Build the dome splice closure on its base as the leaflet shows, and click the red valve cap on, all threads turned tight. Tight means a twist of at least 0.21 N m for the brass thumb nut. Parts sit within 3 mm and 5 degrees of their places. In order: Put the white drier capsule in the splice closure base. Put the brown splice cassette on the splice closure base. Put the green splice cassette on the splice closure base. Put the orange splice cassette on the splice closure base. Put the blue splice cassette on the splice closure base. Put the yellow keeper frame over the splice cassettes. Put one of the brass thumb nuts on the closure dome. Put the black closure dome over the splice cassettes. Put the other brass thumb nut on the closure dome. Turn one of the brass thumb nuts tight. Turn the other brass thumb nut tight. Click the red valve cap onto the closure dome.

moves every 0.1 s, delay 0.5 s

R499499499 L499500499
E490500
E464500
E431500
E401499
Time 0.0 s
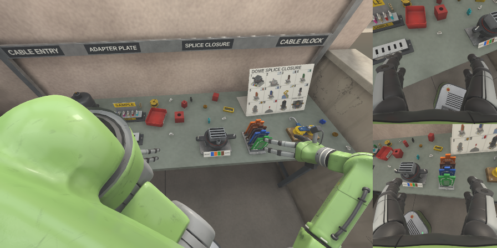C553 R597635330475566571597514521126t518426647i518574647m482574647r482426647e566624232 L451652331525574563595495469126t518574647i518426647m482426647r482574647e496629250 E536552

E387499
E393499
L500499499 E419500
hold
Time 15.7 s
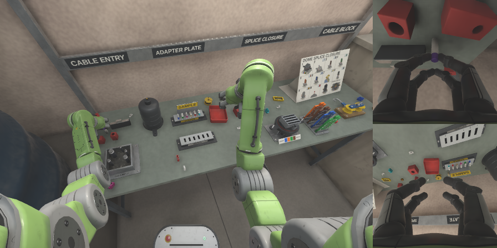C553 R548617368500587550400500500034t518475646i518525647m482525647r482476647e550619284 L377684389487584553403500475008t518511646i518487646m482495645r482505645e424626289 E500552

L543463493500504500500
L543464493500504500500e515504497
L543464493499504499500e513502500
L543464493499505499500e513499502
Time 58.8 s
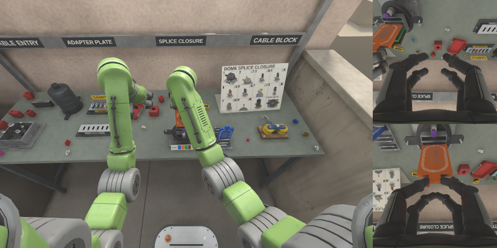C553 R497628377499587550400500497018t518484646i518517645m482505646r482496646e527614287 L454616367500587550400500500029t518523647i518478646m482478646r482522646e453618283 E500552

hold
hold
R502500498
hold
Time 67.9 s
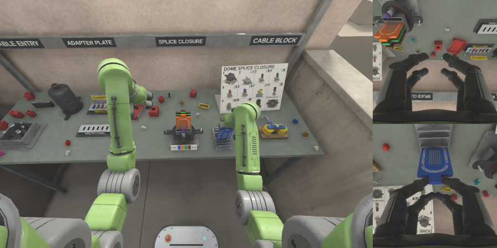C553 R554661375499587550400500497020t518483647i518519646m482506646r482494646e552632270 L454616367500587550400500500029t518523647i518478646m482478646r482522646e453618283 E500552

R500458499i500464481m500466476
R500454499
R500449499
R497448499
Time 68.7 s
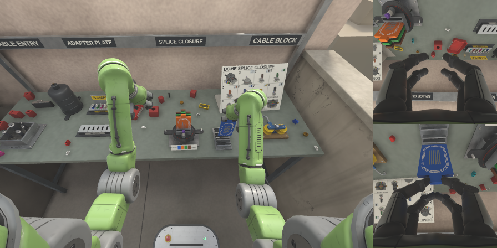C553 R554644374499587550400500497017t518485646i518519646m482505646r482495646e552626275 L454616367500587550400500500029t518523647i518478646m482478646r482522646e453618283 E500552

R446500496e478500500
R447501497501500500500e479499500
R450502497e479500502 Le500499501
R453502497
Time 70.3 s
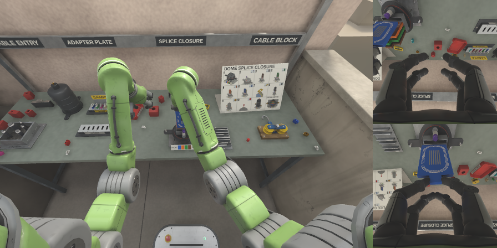C553 R498626373499586550400501497017t518485646i518519646m482505646r482495646e529614284 L454616367500587550400500500029t518523647i518478646m482478646r482522646e453617283 E500552

R501501499500500501500
R502503499499500502500
R502504499
R502504499499500501500
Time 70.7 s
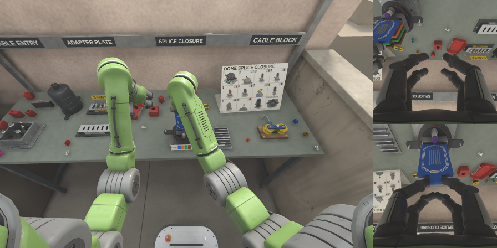C553 R497629374499586551400500497017t518485646i518519646m482505646r482495646e529615283 L454616367500587550400500500029t518523647i518478646m482478646r482522646e453617283 E500552

R502505499t500523489i500464480
R501505499
R500505499
R500505499
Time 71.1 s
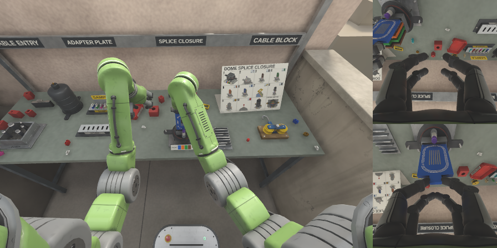C553 R498630374498586550400499497017t518485646i518519646m482505646r482495646e529615283 L454616367500587550400500500029t518523647i518478646m482478646r482522646e453617283 E500552

R501505499
R501505499
R501504499
R500504498
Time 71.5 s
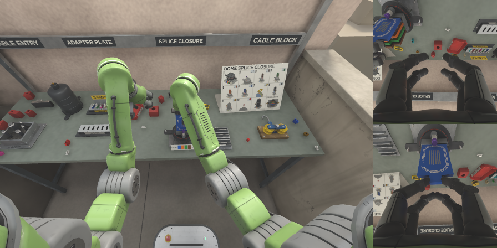C553 R498633374497587549400498497017t518485646i518518646m482505646r482495646e530616283 L454616367500587550400500500029t518523647i518478646m482478646r482522646e453617283 E500552

R500505498
R500505499
R501505499
R501505499
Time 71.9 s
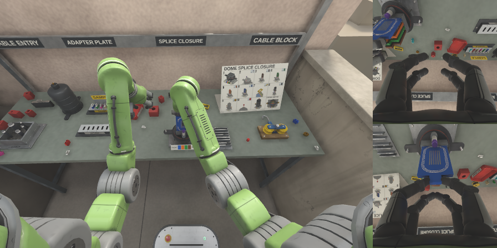C553 R498635374497587549400498497017t518485646i518518646m482505646r482495646e530617282 L454616367500587550400500500029t518523647i518478646m482478646r482522646e453617283 E500552

R501505498
R501505498
R500505499
R500505499
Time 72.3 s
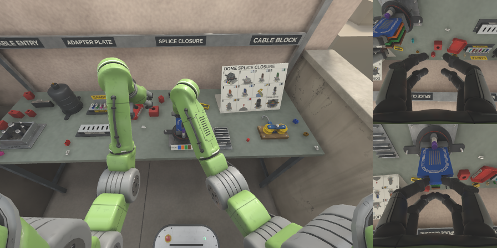C553 R498637374497587549400498497017t518485646i518518646m482505646r482495646e530618281 L454616367500587550400500500029t518523647i518478646m482478646r482522646e453617283 E500552

R500503499
hold
R501501499
hold
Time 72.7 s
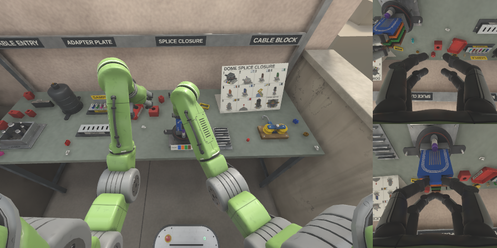C553 R498640374497587549400498497017t518485646i518518646m482505646r482495646e531620281 L454616367500587550400500500029t518523647i518478646m482478646r482522646e453617283 E500552

hold
R501502499t500512495i500480492m500481490r500519490
Rt501500500i500499500m500499500r500501500
Rt500499500i500501500m500501500r500499500
R502501499t500499500i500501500m500501500r500499500
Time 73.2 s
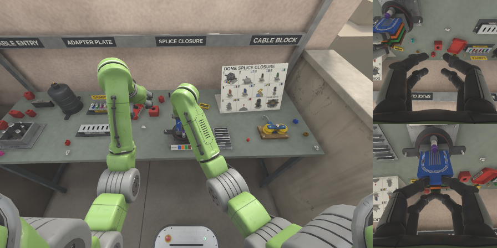C553 R498641374497587549400498497017t518485646i518518646m482505646r482495646e531620281 L454616367500587550400500500029t518523647i518478646m482478646r482522646e453617283 E500552

Rt500498500i500501500m500501499r500498499
R501501499t500497500i500502500m500502500r500498500
R501500499t500490500i500509500m500512500r500486500
R501498499t500484500i500514500m500519500r500479500
R501497499t500484500i500511500m500519499r500477499
R501494499i500504500m500511500r500488500
R500489499t500501500i500498500r500497500
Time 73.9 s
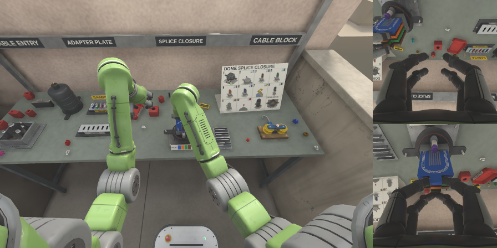C553 R498641374497587549400498497022t518483646i518521646m482508647r482493647e531620281 L454616367500587550400500500029t518523647i518478646m482478646r482522646e453617283 E500552

R502483499t500507501i500496501
R512479497i500495500
R524476496i500496500
R536479495500501500500
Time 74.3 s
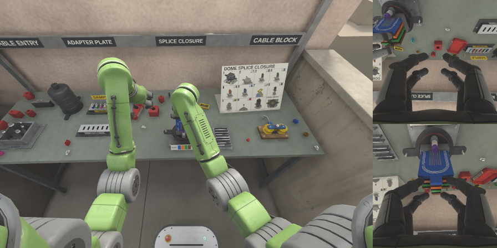C553 R498641374497587549400498497048t518469646i518532646m482523646r482476646e531620280 L454616367500587550400500500029t518523647i518478646m482478646r482522646e453617283 E500552

R544483495
R548485494i500499500
R548485494500501499500
R548485494
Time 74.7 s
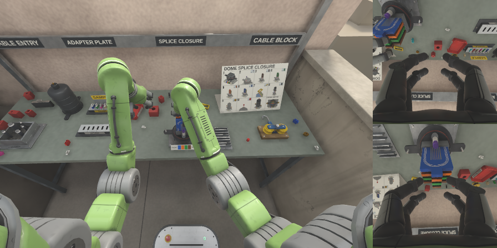C553 R500635373497587549400498497043t518471647i518530647m482527647r482472646e531618281 L454616367500587550400500500029t518523647i518478646m482478646r482522646e453617283 E500552

R547485495500501499500
R547485494500501499500
R545485494
R538488495500501499500
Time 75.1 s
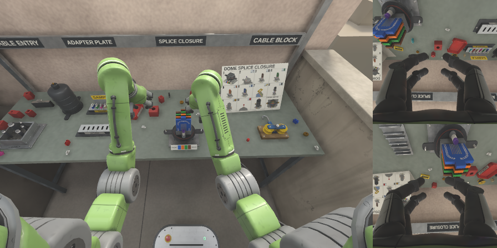C553 R517627372497587550400498498039t518473647i518528647m482527647r482473646e538617280 L454616367500587550400500500029t518523647i518478646m482478646r482522646e453617283 E500552

R529490496
R516495497
hold
hold
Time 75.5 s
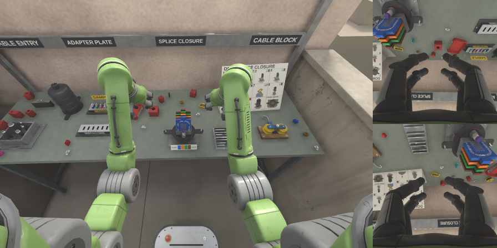C553 R537621370499587550400499499039t518473647i518527647m482527647r482473646e546615279 L454616367500587550400500500029t518523647i518478646m482478646r482522646e453617283 E500552

hold
hold
R500499499
B500500501
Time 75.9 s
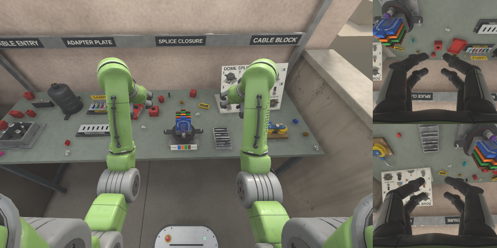C553 R549617368499587550400499500039t518473647i518527647m482527647r482473646e550613279 L454616367500587550400500500029t518523647i518478646m482478646r482522646e452617283 E500552

B506497509
B517491524
B530484542
B539480556
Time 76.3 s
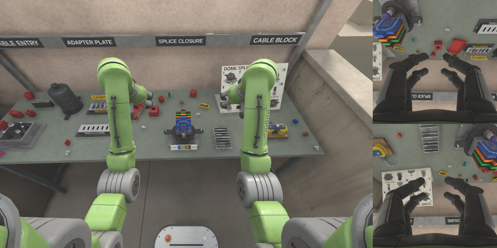C553 R550617368500587550400500500039t518473647i518527647m482527647r482473646e550613279 L454616367500587550400500500029t518523647i518478646m482478646r482522646e453617283 E500552

B545478563
B545478562
B540480556
B529485543
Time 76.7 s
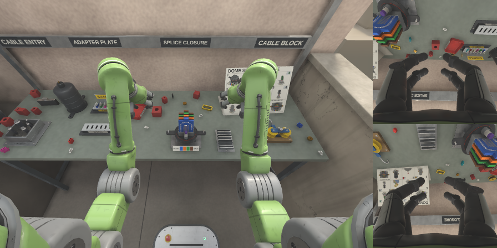C552 R550616370500586551400500500039t518473647i518527647m482527647r482473646e551613279 L454615368500586550400500500029t518523647i518478646m482478646r482522646e454618285 E500552

B516492525
hold
hold
hold
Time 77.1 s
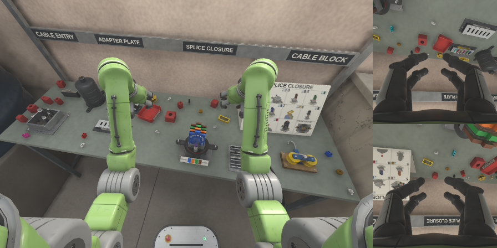C553 R549618368499587549400499500039t518473647i518527647m482527647r482473646e549613274 L453616367499587549400499500029t518523647i518478646m482478646r482522646e451617280 E500552

hold
hold
hold
hold
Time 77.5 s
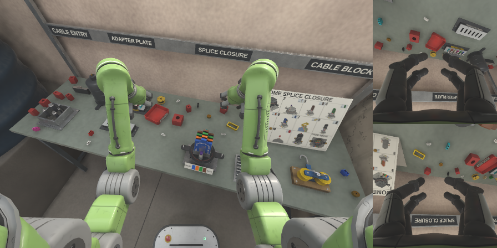C553 R549617367500587550400500500039t518473647i518527647m482527647r482473646e550613277 L453616366500587550400500500029t518523647i518478646m482478646r482522646e452617281 E500552

hold
hold
hold
R504509503500503500500t500498500i500502500m500502500r500498501
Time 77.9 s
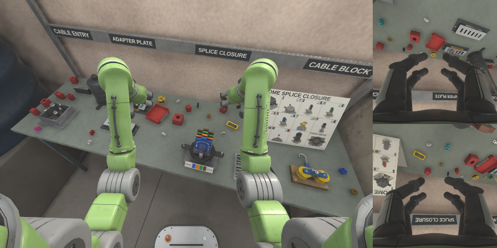C553 R550617369500587550400500500039t518473647i518527647m482527647r482473646e550613279 L454616368500587550400500500029t518523647i518478646m482478646r482522646e453617283 E500552

R508520510500506500500t500492500i500508500m500508500r500492501
R512531516501509500500t500487500i500513500m500513500r500487500
R515537518502512499500t500484500i500517500m500517500r500483500
R516541518502513499500t500484500i500517500m500517500r500484500
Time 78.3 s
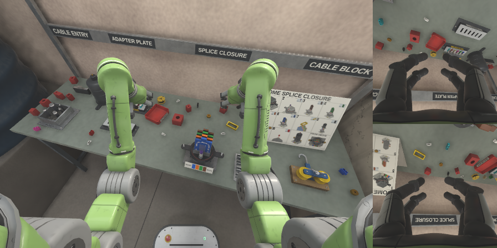C553 R549617368500587550400500500039t518473647i518527647m482527647r482473646e550613279 L454616367500587550400500500029t518523647i518478646m482478646r482522646e453617283 E500552

R515540518502513499500
R516540519502513500500i500506500
R516541519502513500500m500502500
R516541519502513499500
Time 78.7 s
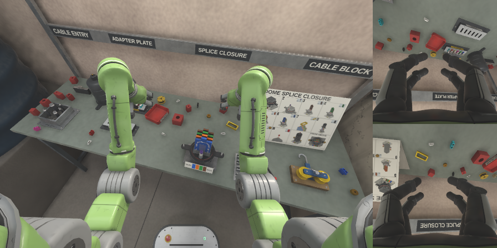C553 R553627373505587550400500510057t518463647i518536647m482536647r482464647e550616279 L454616367500587550400500500029t518523647i518478646m482478646r482522646e453617283 E500552

R516541520502513499500
R516541520502513499500 L500499499
R515540518502512499500
R513532515502510499500
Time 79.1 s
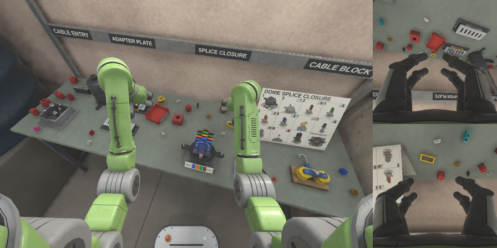C553 R561644382515586549404500528083t518450647i518549647m482550647r482451647e551622281 L454616367500587550400500500029t518523647i518478646m482478646r482522646e453617283 E500552

R510524511502508500500
R505513505502505500500
hold
R500499499
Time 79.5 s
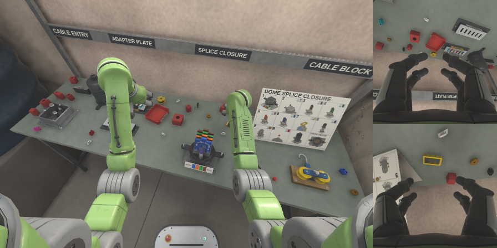C553 R568662391525585547411501546084t518450647i518550647m482550647r482451647e551625285 L454616367500587550400500500029t518523647i518478646m482478646r482522646e453617283 E500552

hold
R501500500
R503509503500501500500
R506520507500502500500
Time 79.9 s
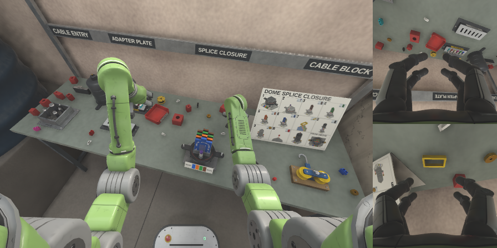C553 R571671395529584546416500554084t518450647i518550647m482550647r482451647e551625289 L454616367500587550400500500029t518523647i518478646m482478646r482522646e453617282 E500552

R509532511500503500500
R510538513500504500500
R507534509
R503524503
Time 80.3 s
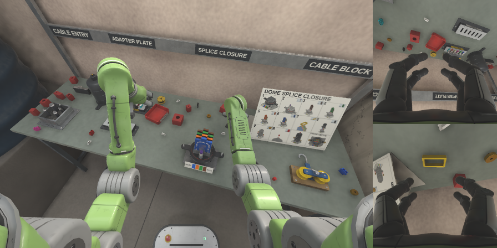C553 R571671395530584546416500554084t518450647i518550647m482550647r482451647e551625289 L454616367500587550400500500029t518523647i518478646m482478646r482522646e453617283 E500552

R500515499
R500509498
R499504499
hold
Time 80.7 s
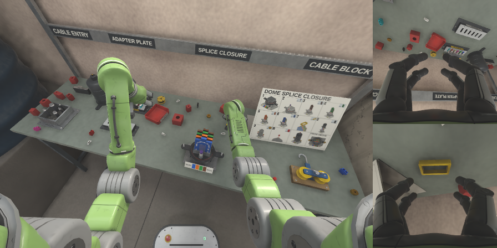C553 R575686400532584544419500558084t518450647i518550647m482550647r482451647e552623295 L454616367500587550400500500029t518523647i518478646m482478646r482522646e453617282 E500552

hold
hold
R500500499t500504500i500498500m500498500r500502500
R500502498t500510500i500492500m500492500r500507500
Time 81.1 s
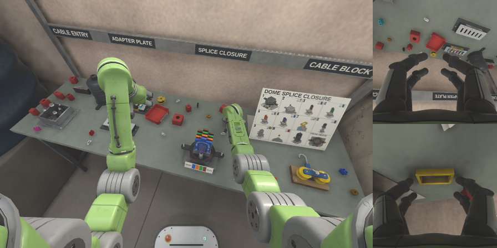C553 R576692401532584544419500558084t518450647i518550647m482550647r482451647e553623297 L454616367500587550400500500029t518523647i518478646m482478646r482522646e453617282 E500552

Rt500513500i500489500m500488500r500511500
Ri500488500m500488500r500511500
Rt500506500i500488500m500489500r500511500
Rt500498500i500501500m500495500r500505500
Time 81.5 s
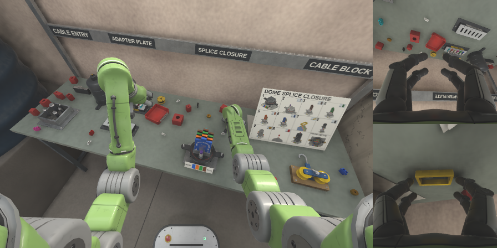C553 R575692401532584544419500558084t518450647i518550647m482550647r482451647e552623297 L454616367500587550400500500029t518523647i518478646m482478646r482522646e453617282 E500552

Rt500500499i500499500m500499500r500501500
Rt500512498i500485498m500487497r500513497
Rt500523495i500469494m500472492r500528492
Rt500529492i500458488m500464486r500537486
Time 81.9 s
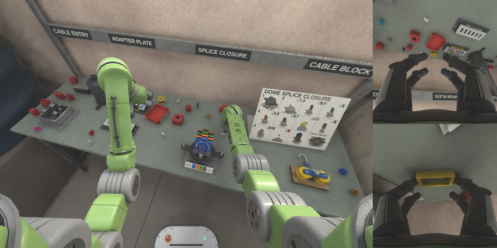C553 R575693401532584544419500558067t518460647i518543647m482538647r482461647e553623297 L454616367500587550400500500029t518523647i518478646m482478646r482522646e453617283 E500552

Rm500474490r500526490
Rt500527493i500460489m500489496r500511496
Rt500520496i500468493m500503503r500496503
Rt500515498i500475496m500509505r500491505
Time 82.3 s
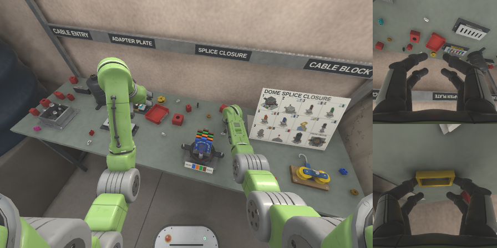C553 R575693401531584544419500558065t518461647i518543647m482529646r482470646e553623297 L454616367500587550400500500029t518523647i518478646m482478646r482522646e453617283 E500552

Rt500512499i500480498m500513506r500488505
Rt500510499i500484498m500513504r500487504
R500497499t500509499i500486499m500511503r500489503
R500493499t500508499i500488499m500508502r500492502
R499480500500499500500t500511498i500484498m500501500r500499500
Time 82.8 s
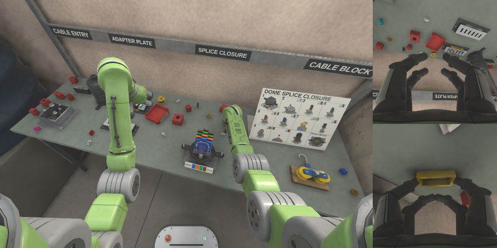C553 R575693401532584544419500558064t518463646i518543646m482506639r482493639e553623297 L454616367500587550400500500029t518523647i518478646m482478646r482522646e453617283 E500552

R496468500500497500500t500515498i500477497m500493498r500507498
R485461502500489500500t500519497i500471495m500486496r500513496
R473461503500480500500t500519496m500488496
R466461503500475500500t500517497i500474496m500495499r500505499
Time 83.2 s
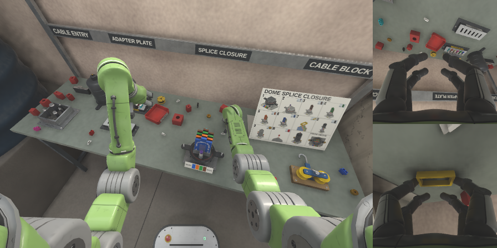C553 R575693400532584544419500558065t518462647i518543647m482520644r482480644e553623297 L454616367500587550400500500029t518523647i518478646m482478646r482522646e453617283 E500552

R464462501500473500500t500514498i500479497m500504501r500496501
R464464493500472500500t500511499i500483498m500510503r500491503
R465466483500471500500t500509499i500486499m500511503r500489503
R467467475500472500500t500508499i500488499m500510502r500490502e500506483
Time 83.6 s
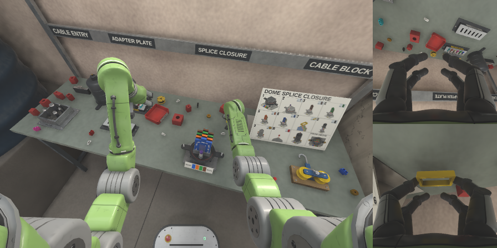C553 R572682401528584546415500552064t518462647i518543647m482517644r482483644e552623294 L454616367500587550400500500029t518523647i518478646m482478646r482522646e452617282 E500552

R469468471500473500500t500510499i500486499m500504501r500496501e500505484
R469470469500472500500t500513498i500480497m500497499r500503499e500502487
R469470469499472501500t500518497i500473496m500489497r500512497
R469470469499472501500t500520496i500470495m500486496r500514496
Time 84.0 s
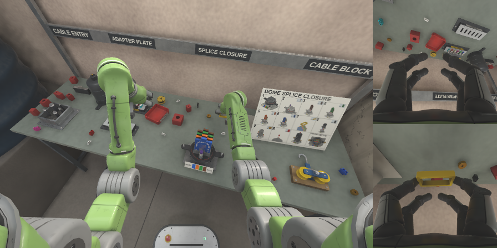C553 R557666401509584554401500517065t518462647i518543647m482515643r482484643e551623290 L454616367500587550400500500029t518523647i518478646m482478646r482522646e453617282 E500552

R469469470499473500500i500472495m500491497r500509497
R469469470499473500500t500516497i500476496m500499500r500500499
R469470470499472501500t500513498i500481498m500508503r500492503
R472472466499471501500t500511498i500485498m500511503r500489503
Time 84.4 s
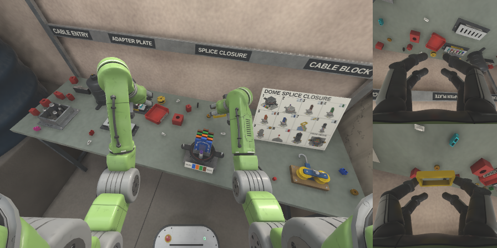C553 R543652390488583554403501477065t518462647i518543647m482523645r482477645e550625283 L454616367500587550400500500029t518523647i518478646m482478646r482522646e453617283 E500552

R476476462499471500500t501509499i500487499m500511503r500489503
R484484456499471500500t501508499i500488499m500508502r500492502
R492493452499472500500t500511498i500484498m500501500r500499500
R498502457499476501500t500515498i500477497m500493498r500507498
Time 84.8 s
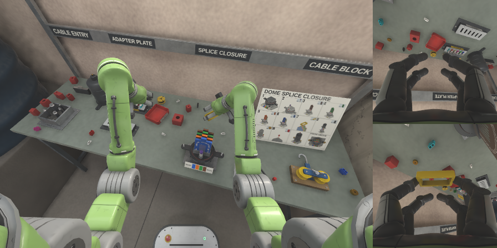C553 R530640377469584545419501441064t518462647i518542647m482511641r482489642e550622280 L454616367500587550400500500029t518523647i518478646m482478646r482522646e453617283 E500552

R500509466499482501500t500519496i500471494m500486495r500514495
R500512481499490500500r500512496
R500512493t500517497i500474496m500495499r500505499
R500507499t500514498i500478497m500504502r500496502
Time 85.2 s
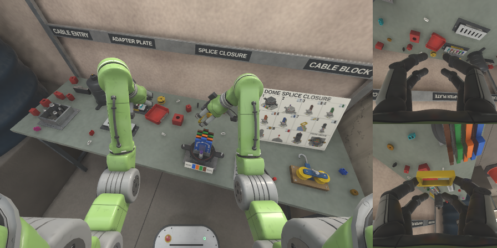C553 R519630361453584528450501413065t519462647i518543647m482523645r482477645e550618277 L454616367500587550400500500029t518523647i518478646m482478646r482522646e453617283 E500552

Rt500511498i500482498m500509503r500491503
R500500499499500500500t500509499i500486499m500511503r500489503
Rt500508499i500488499m500510502r500490502
Rt500510499i500486499m500504501r500496501
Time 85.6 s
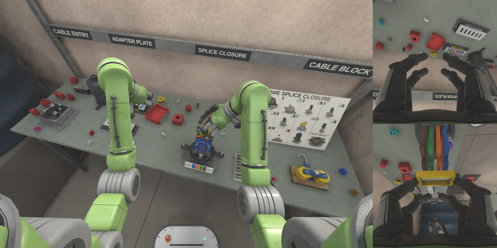C553 R518632347448584515474501403064t519462647i518542647m482513642r482487642e551618271 L454616367500587550400500500029t518523647i518478646m482478646r482522646e453617283 E500552

Rt500514498i500479497m500496499r500504499
R500501500501501500500t500519496i500472494m500487496r500513496
R501503500t500521495i500469493m500486495r500514495
R501505500t500519496i500472494m500492497r500509497
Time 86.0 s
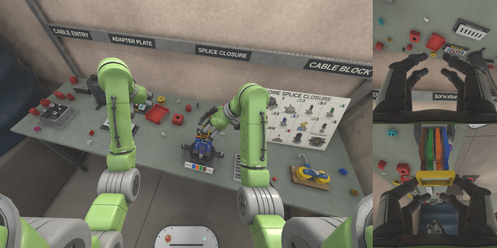C553 R518634347448584514475500403065t519462647i518543647m482519644r482481644e551619270 L454616367500587550400500500029t518523647i518478646m482478646r482522646e453617283 E500552

R500505499t500516497i501476496m500501501r500499501
R500505499t500513498i501481497m500508503r500491503
R500504499501500500500t500510499i501484499m500511504r500488504
R500505499t500508499i501487499m500511503r500489503
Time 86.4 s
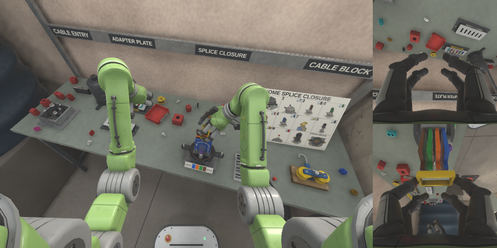C553 R518635347448584514474500403064t519462647i518542647m482519644r482481644e551619270 L454616367500587550400500500029t518523647i518478646m482478646r482522646e453617283 E500552

R500505499i501488499m500508502
R500505499t500511498i501483498m500501500r500499500
R501505499t500515498i501477497m500493498r500508498
R500505499t500519496i501471495m500487496r500513496
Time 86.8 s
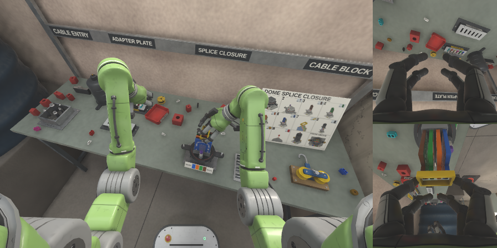C553 R519637347448584515474501403064t519462647i518542647m482513642r482486642e551621270 L454616367500587550400500500029t518523647i518478646m482478646r482522646e453617283 E500552

R500504499i501471494
Rt500517497i501474496m500495499r500504499
Rt500514498i501479497m500504502r500496502
Rt499511498i501483498m500509503r500491503
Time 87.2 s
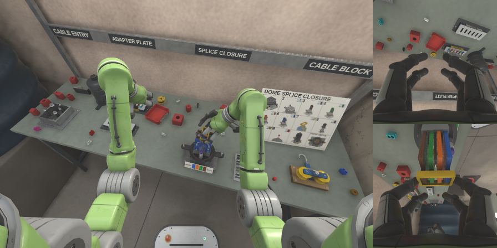C553 R519639347448584515474501404065t519462647i518543647m482523645r482476645e551622269 L454616367500587550400500500029t518523647i518478646m482478646r482522646e453617283 E500552

Rt499509499i501486499m500511503r500489503
Rt500508499i501488499m500509502r500490502
Rt500509499i501487499m500505501r500495501
R500500499t500505500i501493500m500499500r500501500
